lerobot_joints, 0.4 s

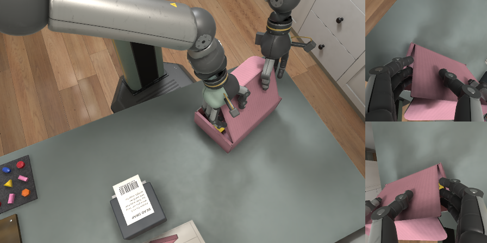R joints 104 26 -121 105 -46 -7 -92, 568 -53 165, 28 24 -93, -14 -95 -28, 51, tips 0 -35 145, 23 33 146, 0 34 147, -23 33 147. L joints 108 31 -125 113 -48 -13 -76, 551 110 166, 33 -15 -93, 39 -88 29, 50, tips 0 35 145, 23 -33 146, 0 -33 147, -23 -33 147. Torso joints 801. Base. Camera 769 -356 835, -34 24 -91, 58 81 0
{"right_j1.pos": 104.1, "right_j2.pos": 26.1, "right_j3.pos": -120.6, "right_j4.pos": 105.5, "right_j5.pos": -46.3, "right_j6.pos": -7.3, "right_j7.pos": -92.3, "right_grip.pos": 40, "right_thumb_x.pos": 0.0, "right_thumb_y.pos": -35.1, "right_thumb_z.pos": 145.2, "right_index_x.pos": 23.0, "right_index_y.pos": 33.2, "right_index_z.pos": 146.4, "right_middle_x.pos": 0.0, "right_middle_y.pos": 33.6, "right_middle_z.pos": 146.5, "right_ring_x.pos": -23.0, "right_ring_y.pos": 33.4, "right_ring_z.pos": 146.8, "left_j1.pos": 107.9, "left_j2.pos": 31.3, "left_j3.pos": -125.0, "left_j4.pos": 113.5, "left_j5.pos": -47.9, "left_j6.pos": -13.1, "left_j7.pos": -76.4, "left_grip.pos": 40, "left_thumb_x.pos": 0.0, "left_thumb_y.pos": 34.6, "left_thumb_z.pos": 145.2, "left_index_x.pos": 23.0, "left_index_y.pos": -32.7, "left_index_z.pos": 146.3, "left_middle_x.pos": 0.0, "left_middle_y.pos": -33.4, "left_middle_z.pos": 146.6, "left_ring_x.pos": -23.0, "left_ring_y.pos": -33.3, "left_ring_z.pos": 146.6, "t1.pos": 800.5, "forward.pos": 0.0, "left.pos": 0.0, "turn_left.pos": 0.0}

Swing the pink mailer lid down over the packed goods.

{"right_j1.pos": 99.0, "right_j2.pos": 29.4, "right_j3.pos": -125.5, "right_j4.pos": 116.6, "right_j5.pos": -35.9, "right_j6.pos": -33.0, "right_j7.pos": -96.5, "right_grip.pos": 40, "right_thumb_x.pos": 0.0, "right_thumb_y.pos": -35.0, "right_thumb_z.pos": 144.2, "right_index_x.pos": 23.0, "right_index_y.pos": 33.3, "right_index_z.pos": 146.3, "right_middle_x.pos": 0.0, "right_middle_y.pos": 33.1, "right_middle_z.pos": 146.9, "right_ring_x.pos": -23.0, "right_ring_y.pos": 29.5, "right_ring_z.pos": 146.7, "left_j1.pos": 100.6, "left_j2.pos": 30.7, "left_j3.pos": -126.6, "left_j4.pos": 122.1, "left_j5.pos": -46.3, "left_j6.pos": -40.5, "left_j7.pos": -74.5, "left_grip.pos": 39, "left_thumb_x.pos": 0.0, "left_thumb_y.pos": 34.9, "left_thumb_z.pos": 145.4, "left_index_x.pos": 23.0, "left_index_y.pos": -33.0, "left_index_z.pos": 146.3, "left_middle_x.pos": 0.0, "left_middle_y.pos": -31.5, "left_middle_z.pos": 146.6, "left_ring_x.pos": -23.0, "left_ring_y.pos": -28.1, "left_ring_z.pos": 146.4, "t1.pos": 800.3, "forward.pos": 0.0, "left.pos": 0.0, "turn_left.pos": 0.0}
